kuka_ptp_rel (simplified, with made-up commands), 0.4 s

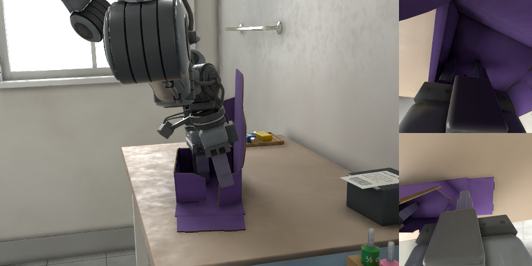R joints -20 25 -42 111 33 -71 53, 267 -172 878, 24 -9 -97, -60 -79 -8, 0. L joints 38 13 -82 66 -55 -42 94, 386 40 815, 5 -3 -100, -50 -87 0, 45. Torso joints 632. Base. Camera -390 -854 1182, 64 74 -21, 75 -66 -3

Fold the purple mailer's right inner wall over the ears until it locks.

R: PTP_REL {A1 6.46, A2 -5.56, A3 -5.78, A4 -9.17, A5 4.18, A6 4.19, A7 0.72}
R: GRIP(0.3)
L: PTP_REL {A1 -0.01, A2 -0.13, A3 -0.01, A4 -0.11, A5 0.04, A6 0.01, A7 -0.01}
L: GRIP(45.6)
